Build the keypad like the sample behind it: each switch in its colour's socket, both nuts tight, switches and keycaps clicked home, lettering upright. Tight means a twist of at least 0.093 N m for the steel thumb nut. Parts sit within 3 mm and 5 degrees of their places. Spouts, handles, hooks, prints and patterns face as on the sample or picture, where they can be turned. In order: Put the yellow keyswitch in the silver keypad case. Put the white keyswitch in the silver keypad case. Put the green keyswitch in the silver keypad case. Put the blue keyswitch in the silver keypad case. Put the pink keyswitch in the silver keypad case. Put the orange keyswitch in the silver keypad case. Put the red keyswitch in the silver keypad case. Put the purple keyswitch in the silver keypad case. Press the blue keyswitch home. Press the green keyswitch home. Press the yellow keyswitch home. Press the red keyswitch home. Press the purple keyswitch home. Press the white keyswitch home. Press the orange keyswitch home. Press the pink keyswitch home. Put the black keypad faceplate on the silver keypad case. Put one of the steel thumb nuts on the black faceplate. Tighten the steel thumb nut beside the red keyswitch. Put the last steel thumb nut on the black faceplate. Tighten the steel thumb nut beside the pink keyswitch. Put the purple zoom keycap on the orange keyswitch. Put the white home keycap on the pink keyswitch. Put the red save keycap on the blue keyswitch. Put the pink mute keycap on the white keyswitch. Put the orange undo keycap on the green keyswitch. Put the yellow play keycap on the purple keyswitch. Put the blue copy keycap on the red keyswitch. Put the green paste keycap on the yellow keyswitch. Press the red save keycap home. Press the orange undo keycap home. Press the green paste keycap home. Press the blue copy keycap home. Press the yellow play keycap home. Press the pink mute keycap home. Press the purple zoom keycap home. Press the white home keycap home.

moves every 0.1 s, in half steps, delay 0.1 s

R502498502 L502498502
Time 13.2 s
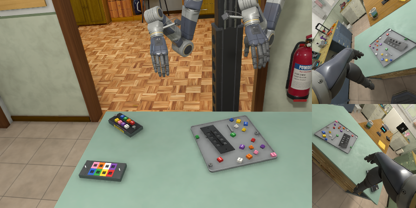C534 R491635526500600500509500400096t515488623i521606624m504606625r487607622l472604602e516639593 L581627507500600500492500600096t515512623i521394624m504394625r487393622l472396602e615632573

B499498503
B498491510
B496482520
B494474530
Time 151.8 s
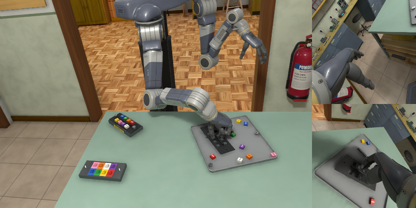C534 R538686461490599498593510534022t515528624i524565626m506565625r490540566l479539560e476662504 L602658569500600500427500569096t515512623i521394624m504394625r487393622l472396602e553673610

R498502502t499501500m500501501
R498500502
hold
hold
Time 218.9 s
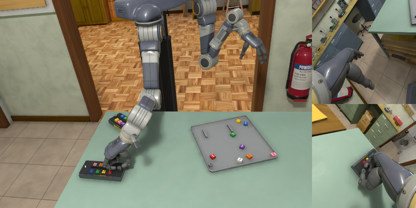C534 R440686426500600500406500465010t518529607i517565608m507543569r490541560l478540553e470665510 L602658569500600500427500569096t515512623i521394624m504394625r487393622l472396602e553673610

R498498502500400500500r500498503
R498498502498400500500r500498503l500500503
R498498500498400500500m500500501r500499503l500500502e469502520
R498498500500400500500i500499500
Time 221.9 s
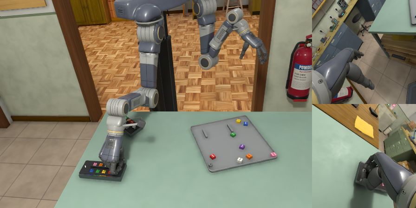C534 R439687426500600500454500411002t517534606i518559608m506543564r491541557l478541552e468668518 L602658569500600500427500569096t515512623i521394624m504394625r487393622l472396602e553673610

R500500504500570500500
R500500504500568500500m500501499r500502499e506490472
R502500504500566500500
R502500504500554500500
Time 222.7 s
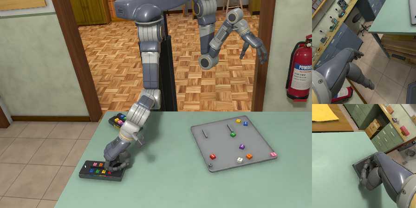C534 R439687426500600500405500467003t517534606i518559608m506545563r490543556l478542550e471664509 L602658569500600500427500569096t515512623i521394624m504394625r487393622l472396602e553673610

R500496502t502513493i503486492
R500494502500496500500t501505498i501495498
R500492502500480500500t500499500i500501500
R500490502498460500500t500497500i500502500
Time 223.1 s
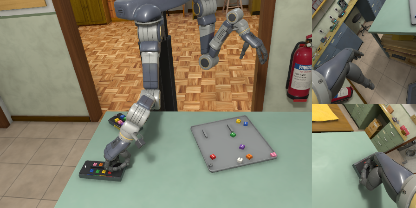C534 R439686426500600501408500461003t517534606i518559609m506545563r490543556l478542550e471665510 L602658569500600500427500569096t515512623i521394624m504394625r487393622l472396602e553673610

R500492502498438498500t500496500i500504500
R500496502500422498500t500496500i500504500
R498498500500414500500t500498500i500504500m500500501r500499501l500500501
R498498500498412500500m500499505r500498504l500498504
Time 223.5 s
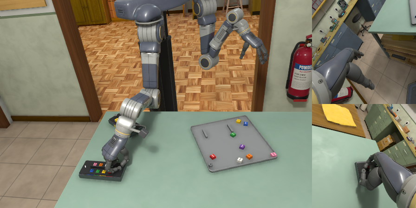C534 R440686426501600501436501424009t517530606i518563609m506545563r490543556l478542550e468667517 L602658569500600500427500568096t515512623i521394624m504394625r487393622l472396602e553673610

R498498502498412500500i499501499m500499506r500499503l501498506e471498512
R498498502500414500500m500500506r500499507l500499503
R498500500500424500500m500500506r500499505l501498503
R500504500498440500500m500500505r500500504l501498503
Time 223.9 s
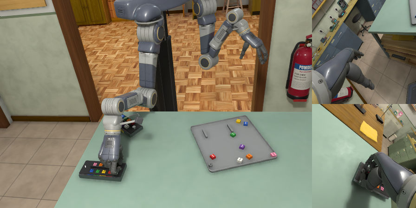C534 R439686426500600501495501400010t517529606i518564608m506544569r490541561l478540555e462666517 L602658569500600500427500569096t515512623i521394624m504394625r487393622l472396602e553673610

R500504502498464500500m500500502r500500502
R500504504500484500500m500500502r500500502l500500503
Rl500500501
Rl500501501
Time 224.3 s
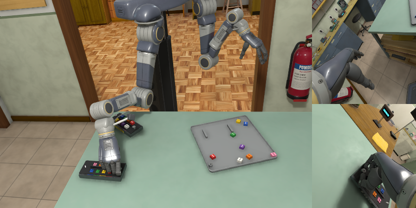C534 R439687426500600500519500402010t517529606i518565608m506544573r490541565l479538559e460665516 L602658569500600500427500569096t515512623i521394624m504394625r487393622l472396602e553673610

hold
Rm500500501
Rt500504500i500496500
Rt500505500i500495500
hold
Ri500495500
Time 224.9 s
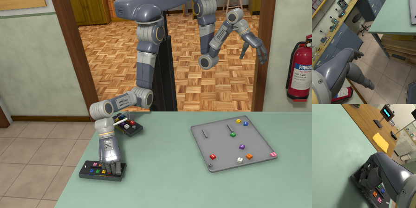C534 R439687426500600500519500402004t517533606i518561608m506544574r490541566l479539559e460665516 L602658569500600500427500569096t515512623i521394624m504394625r487393622l472396602e553673610

Rt500497500i500497500
Rt501503497i501494496m500500499r500500499l500500499
Rt502511493i503488492m500500497r500500497l500500497
Rt502517491i503484489l501500497
Rt502515492i503484490m500500497r500500497
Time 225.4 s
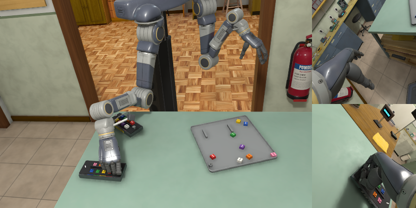C534 R439687426500600500519500402002t518534605i520559608m506544572r490541563l479539557e460665515 L602658569500600500427500569096t515512623i521394624m504394625r487393622l472396602e553673610

R502498504500506500500t501516491i502482489m500500497r500500497l501501498
R502498504500516500500m500500497l500500498
R502498504500536500500t501516491m500500497r500500497l500500498
R500498504500556500500m500500497r500500497l500500498
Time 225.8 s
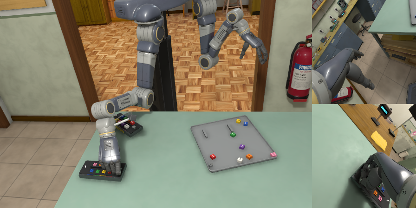C534 R439687426500600500504500400002t518534606i518559608m506544568r490541560l479539555e462666517 L602658569500600500427500568096t515512623i521394624m504394625r487393622l472396602e553673610

R500498504500566500500
R500500504500570500500m500500497r500501497l500501498
R500500504500570500500
R500498504500572500500
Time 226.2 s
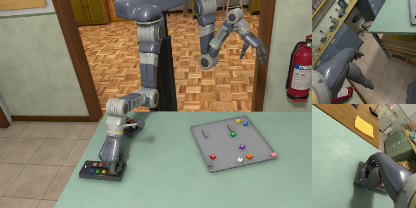C534 R439687426500600500454500411002t518534606i518559608m506544565r490541557l479540552e467668518 L602658569500600500427500569096t515512623i521394624m504394625r487393622l472396602e553673610

R500498502500572500500m500501498r499501499l500501499e511496483
R502498502500570500500
R502498502500568502500
R502498502500562502500
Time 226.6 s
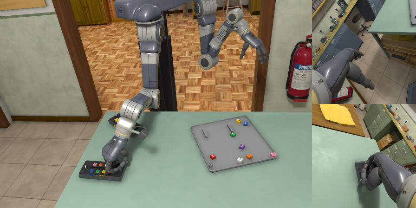C534 R439687426500600500415500447003t518534606i518559608m506545563r490542556l478541551e470666513 L602658569500600500427500569096t515512623i521394624m504394625r487393622l472396602e553673610

R500498502500544500500
R500498500500524500500
R500498500500510500500
hold
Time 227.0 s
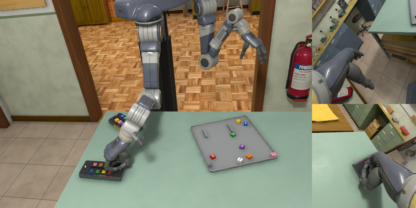C534 R439687427499600500405499468003t517534606i518559608m506545563r490542556l478541551e471664509 L602658569500600500427500569096t515512623i521394624m504394625r487393622l472396602e553673610

hold
R500496500t501509496i502490495
R500494500500494498500t501500500i500499500
R500490500500478498500t500498500i500501500
R500490500500460500500t500497500i499503500
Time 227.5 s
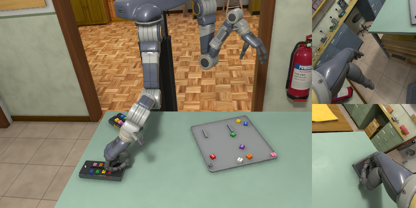C534 R439686426500600500407500464003t518534606i519559609m506545563r490542556l478541551e471665510 L602658569500600500427500569096t515512623i521394624m504394625r487393622l472396602e553673610

R500494502500438500500t500496500i500505500
R500498502500420500500i499506499m500499502r500499502l500499501
R498498502500414500500i500503499m500499506r500500504e478510534
R498498500500412500500m500498507r500499503l501498505
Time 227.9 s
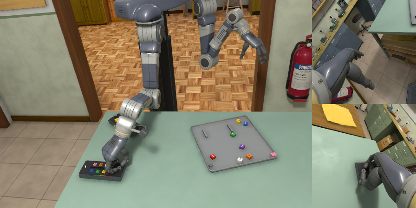C534 R440686426500600500436500423009t518530606i518564608m506544564r490541557l478541552e468667517 L602658569500600500427500569096t515512623i521394624m504394625r487393622l472396602e553673610

R498498500500412500500m500499507r500499506l501499504
R500498500498414500500m500500505
R500500502498426498500m500501504r500499504l500500502
R498502502500440498500r500500502l500500502
